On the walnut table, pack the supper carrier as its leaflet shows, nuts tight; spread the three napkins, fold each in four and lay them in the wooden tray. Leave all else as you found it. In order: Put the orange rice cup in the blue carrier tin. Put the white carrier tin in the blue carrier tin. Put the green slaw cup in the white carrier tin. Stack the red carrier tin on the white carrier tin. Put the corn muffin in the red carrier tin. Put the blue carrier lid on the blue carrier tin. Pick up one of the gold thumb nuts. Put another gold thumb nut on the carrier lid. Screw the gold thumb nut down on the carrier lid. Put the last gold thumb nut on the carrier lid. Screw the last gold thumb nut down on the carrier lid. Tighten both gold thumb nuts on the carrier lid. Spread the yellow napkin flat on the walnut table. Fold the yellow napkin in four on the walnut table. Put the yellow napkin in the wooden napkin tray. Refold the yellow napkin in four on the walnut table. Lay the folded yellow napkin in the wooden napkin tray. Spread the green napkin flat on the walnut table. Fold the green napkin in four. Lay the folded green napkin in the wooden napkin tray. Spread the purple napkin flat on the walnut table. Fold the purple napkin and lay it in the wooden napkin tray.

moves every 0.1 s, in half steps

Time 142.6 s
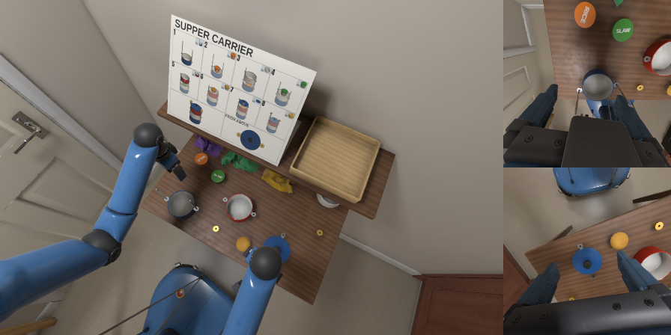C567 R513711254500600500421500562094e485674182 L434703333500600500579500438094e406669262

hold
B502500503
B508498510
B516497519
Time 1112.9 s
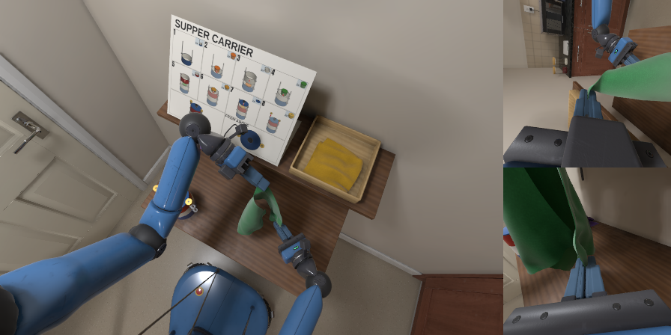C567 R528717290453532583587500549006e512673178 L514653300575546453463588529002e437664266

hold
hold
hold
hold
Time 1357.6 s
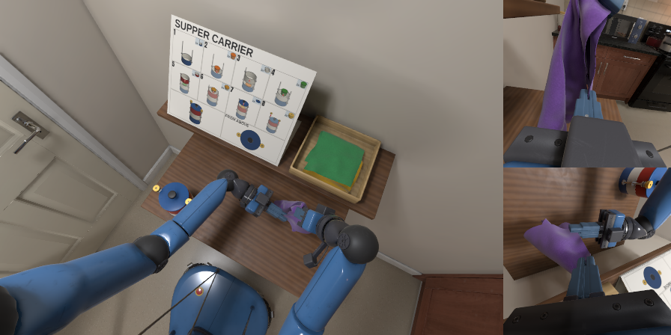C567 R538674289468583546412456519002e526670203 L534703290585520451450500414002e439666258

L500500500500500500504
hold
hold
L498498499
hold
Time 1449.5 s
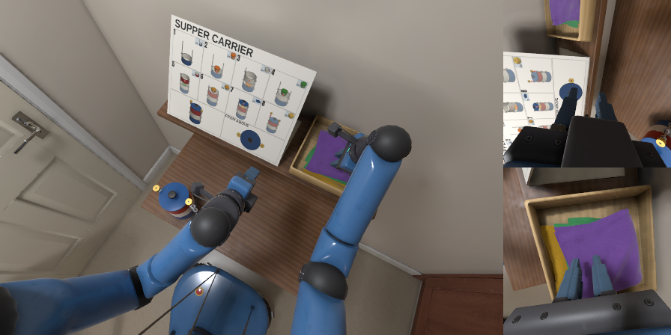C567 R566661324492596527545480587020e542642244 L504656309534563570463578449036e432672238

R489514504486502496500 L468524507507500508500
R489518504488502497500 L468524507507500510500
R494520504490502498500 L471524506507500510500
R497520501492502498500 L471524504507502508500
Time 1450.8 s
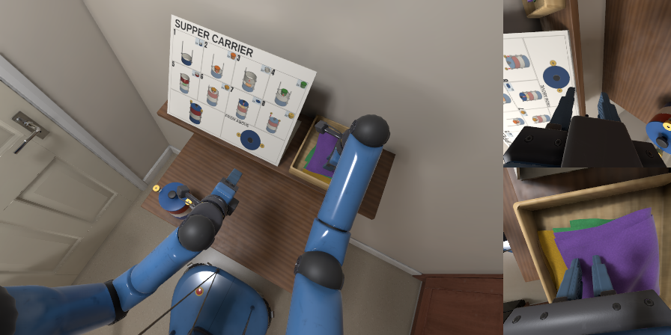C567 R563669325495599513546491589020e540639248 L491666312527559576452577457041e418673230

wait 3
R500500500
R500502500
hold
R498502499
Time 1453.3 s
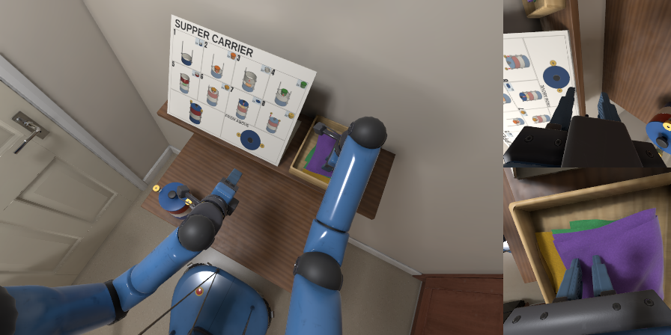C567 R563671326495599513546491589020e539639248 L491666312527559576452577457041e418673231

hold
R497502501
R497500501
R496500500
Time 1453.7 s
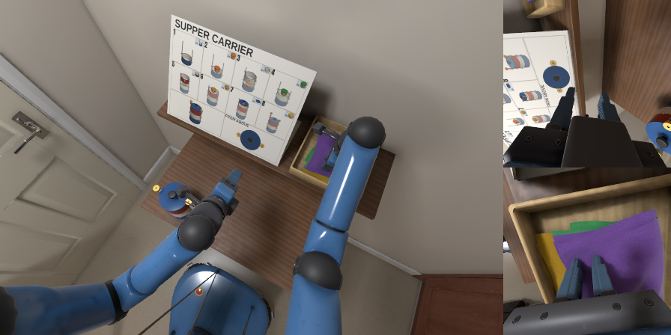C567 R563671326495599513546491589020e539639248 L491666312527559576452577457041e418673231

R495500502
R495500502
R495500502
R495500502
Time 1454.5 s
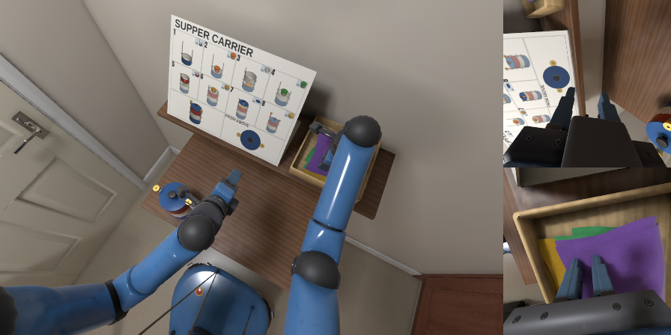C567 R560671327495599513546491589020e538639248 L491666312527559576452577457041e418673231

R495500502
R496500500
R496500500
hold
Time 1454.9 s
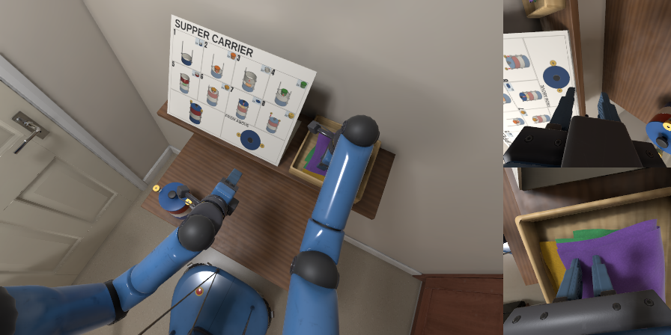C567 R559671327495599513546491589020e538640248 L491666312527559576452577457041e418673231

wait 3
R498500499
R497500501
R497500501
R497498501
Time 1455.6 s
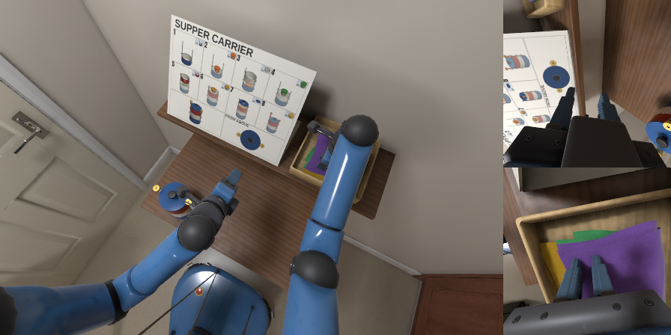C567 R559671327495599513546491589020e537639248 L491666312527559576452577457041e418673231

R496498500
R496498500
R497492501
R497486501
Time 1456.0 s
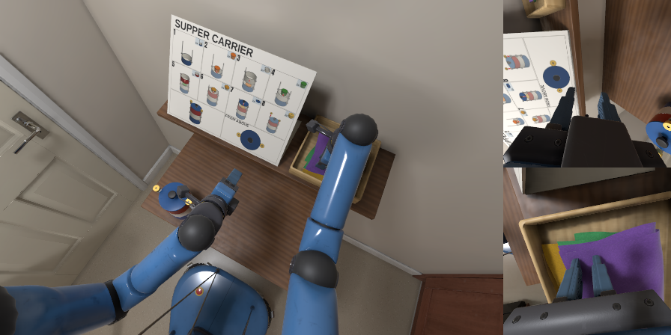C567 R558670327495599513546491589020e537639248 L491666312527559576452577457041e418673231

R498482499
R501480498
R502478501
R502478501500500500506
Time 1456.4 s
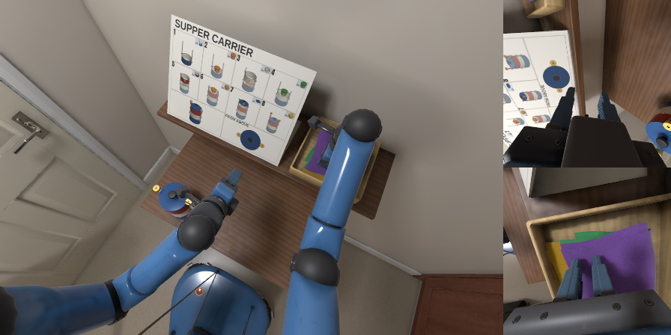C567 R558666327495599513546491589020e538638249 L491666312527559576452577457041e418673231

R509480500
R518482500501500498515
R524484500502500496500
R528484502502500496515
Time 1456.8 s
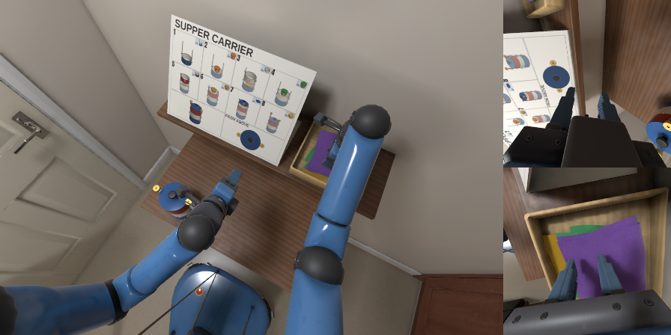C567 R563662327497599513545490588042e539636250 L491666312527559576452577457041e418673231

R530484503502500496500
R530484503502502496509
R529486500502502496500
R529486500502500496506
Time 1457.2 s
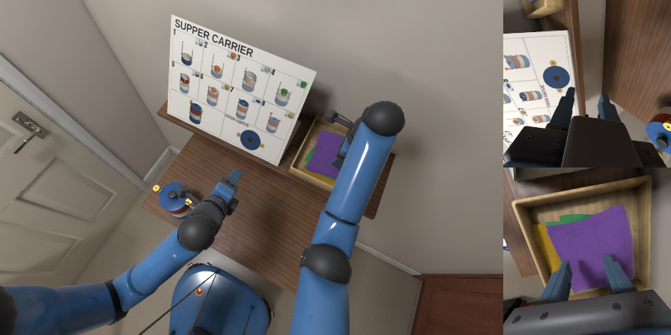C567 R569659328499599515546487588058e542633251 L491666312527559576452577457041e418673231

R529490500502500496500
R528496502500500496505
R526502501497500496500
R526504501497500496505
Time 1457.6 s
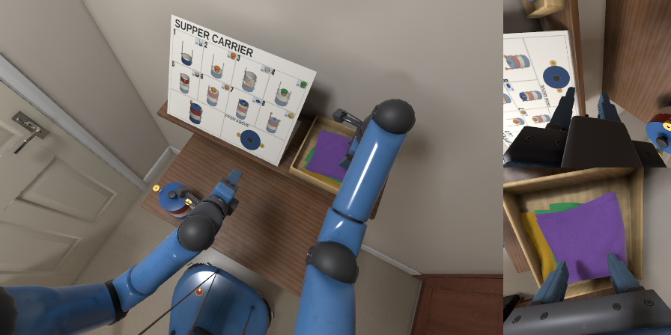C567 R574658328501599514545487588064e545631252 L491666312527559576452577457041e418673230

R529504500497500496500
R527506499497502496504
R524506500497502496500
R524504500497500496500
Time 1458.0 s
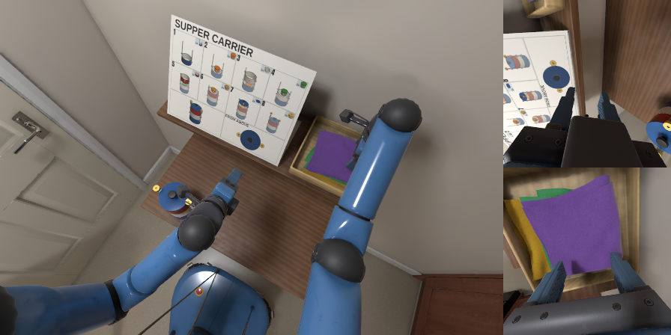C567 R581660328504599512546488588073e547628253 L491666312527559576452577457041e418673231

R520502500
R513502500499500497500
hold
R500500500500500500503
hold
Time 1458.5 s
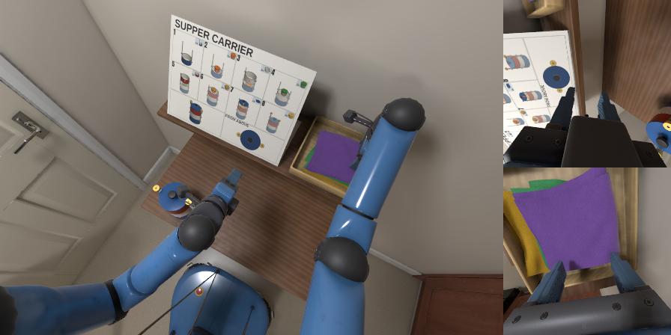C567 R583660328506599511545488588073e548627253 L491666312527559576452577457041e418673231

R500498500
hold
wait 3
R500500500
R500504500
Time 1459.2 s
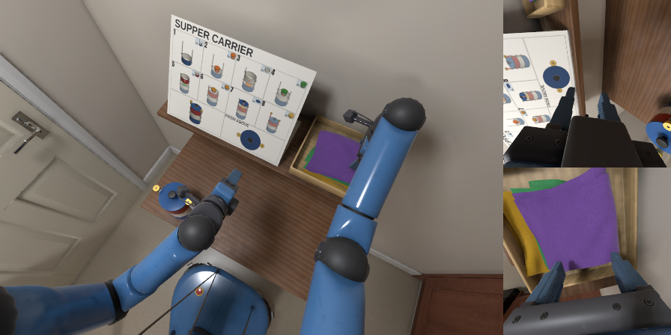C567 R584660329505599511546488588076e548627253 L491666312527559576452577457041e418673231

R500506500497500501500
R500508500
R500508500496500503500
R498510499495500502500
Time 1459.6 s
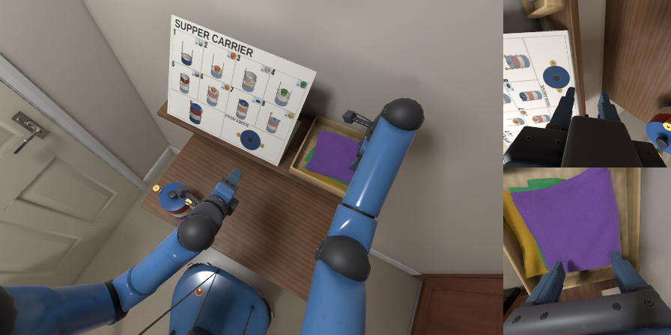C567 R584662329504600509546490588076e548625254 L491666312527559576452577457041e418673231

R500510500495500502500
R500510500
R500508500497500501500
R500510500497500501500
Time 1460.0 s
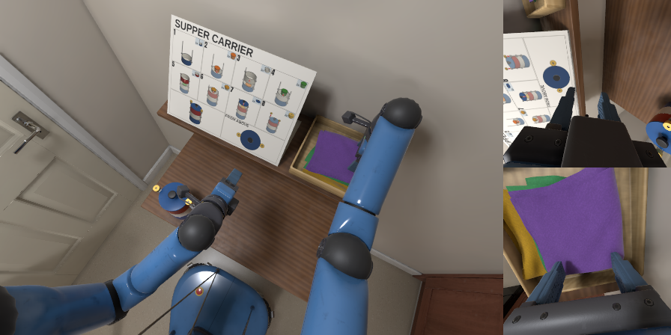C567 R584664329503600505546494589076e549624255 L491666312527559576452577457041e418673231

R500508500
R501506498499500502500
R501506498
R500506500
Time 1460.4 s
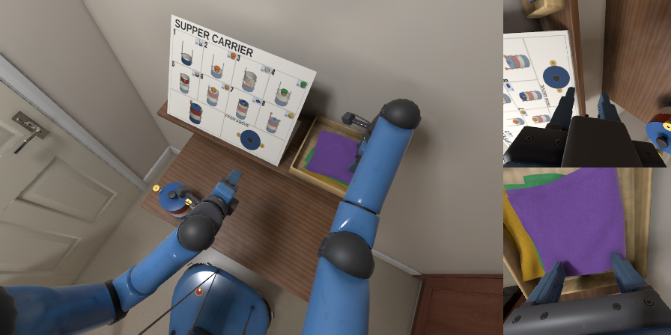C567 R584666329502600505546495589076e549623255 L491666312527559576452577457041e418673231

R498506499
R498506499
R500506500
R500506500
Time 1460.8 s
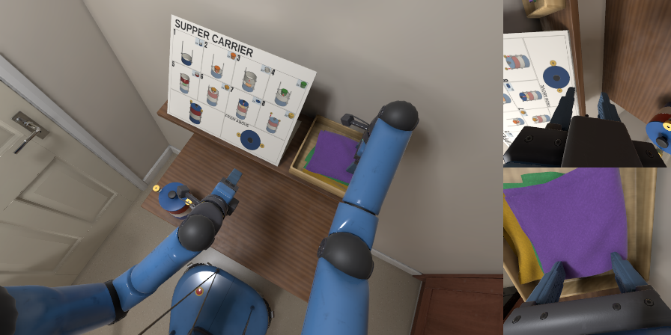C567 R584667329502600505546495589076e549623255 L491666312527559576452577457041e418673231

R500504500
R500506500497500501497
R500506500497500501496
R498506499500500500509
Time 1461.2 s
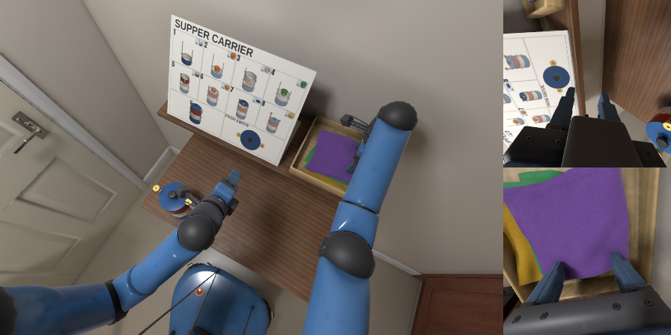C567 R584669329502600503546496589076e549622255 L491666312527559576452577457041e418673231

R498506499
R500506500
R500506500
R500506500
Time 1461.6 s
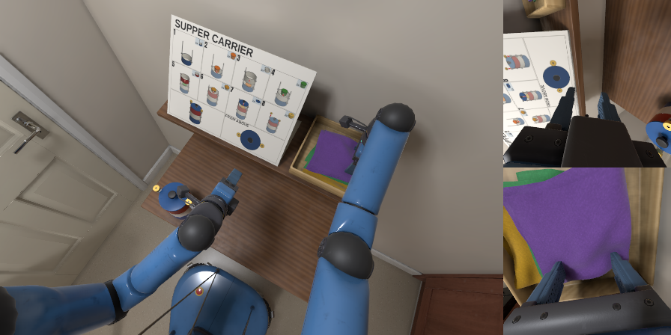C567 R584670329502600504546496589075e549623255 L491666312527559576452577457041e418673231

R500506500
R500504500
hold
hold
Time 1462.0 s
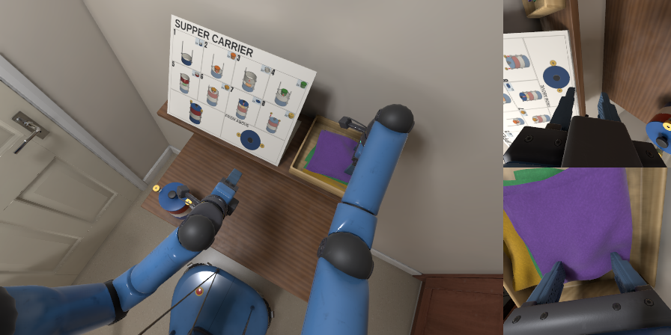C567 R584671329502600504546496589075e549623255 L491666312527559576452577457041e418673231

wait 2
R501498498
R501494498
R498490499501500498500
R498486499503500499500
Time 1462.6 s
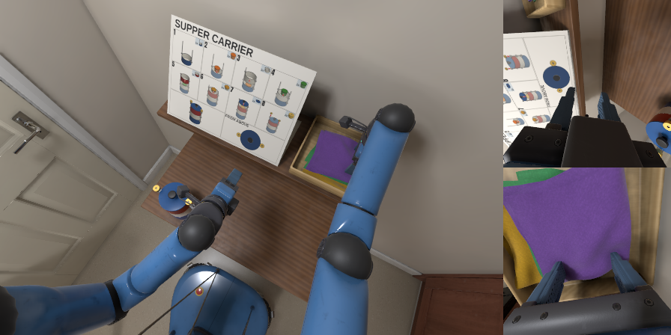C567 R584670329502600504546495589075e549624255 L491666312527559576452577457041e418673231

R500484500503500499500
R501482498504500497500
R498482499505500498500
R498484499
